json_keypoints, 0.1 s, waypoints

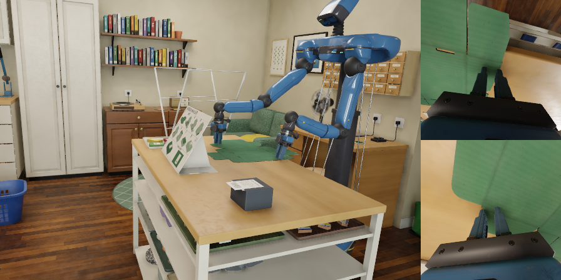R 670 -255 845, 0 0 -100, -51 86 0, 20. L 475 155 848, 25 1 -97, -3 100 0, 20. Base. Camera 1486 1577 1309, -38 -90 -22, -93 38 5
{"right": {"points": [669.9, -254.5, 965.1, 679.7, -272.1, 845.1, 659.4, -237.5, 845.1]}, "left": {"points": [444.1, 154.7, 964.2, 474.0, 175.6, 848.1, 475.3, 135.3, 848.2]}, "base": [0.0, 0.0, 0.000]}

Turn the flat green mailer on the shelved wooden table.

{"right": {"points": [681.3, -244.4, 961.7, 692.1, -261.5, 841.7, 669.9, -228.1, 841.7]}, "left": {"points": [432.7, 152.3, 958.2, 460.2, 175.1, 841.8, 463.6, 134.2, 841.9]}, "base": [0.1, -0.1, -0.001]}
